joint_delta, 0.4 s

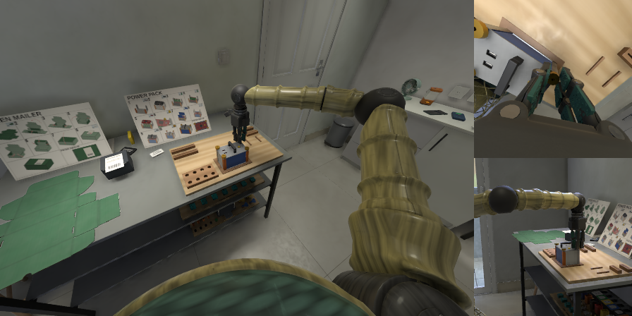R joints 106 45 73 95 100 83 17, 798 -233 126, 1 1 -100, 51 -86 0, 19. Torso joints 563. Camera 130 -25 618, 71 -21 -67, -28 -96 0

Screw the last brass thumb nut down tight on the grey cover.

R520493471497519488982481
